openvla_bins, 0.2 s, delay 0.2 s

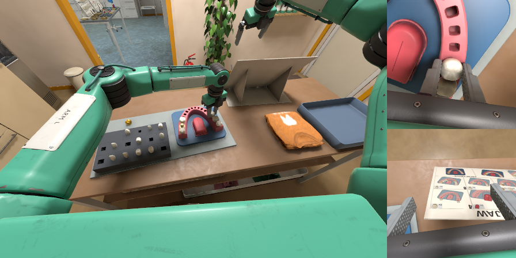R 259 -423 603, 2 23 97, 95 -32 6, 110. L 95 -81 664, 1 62 79, 84 -43 33, 29. Base. Camera 550, 0 -62 -78

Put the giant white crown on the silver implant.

128 128 128 128 128 128 255 128 127 128 128 128 128 46 128 128 128
